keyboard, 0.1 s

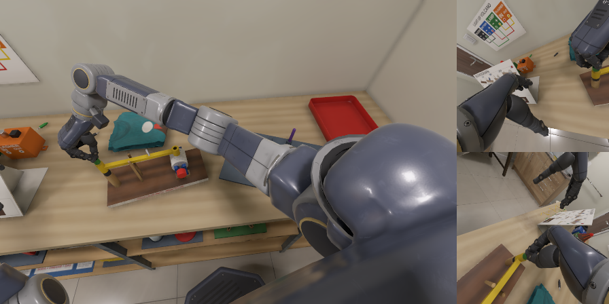R -395 482 343, 0 100 0, -84 0 -54, 0, tips 14 42 125, 24 49 125, 6 51 125, -10 40 62, -21 39 56. L -525 416 214, 0 100 0, 57 0 -82, 96, tips 15 12 123, 21 -106 124, 4 -106 125, -13 -107 122, -28 -104 102. Base. Camera 675, 0 80 60, 100 0 0

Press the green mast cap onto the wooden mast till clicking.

R> a1 f2 thumb 0 1 -1 index 0 0 -1 middle 0 -1 -1 ring -1 1 0
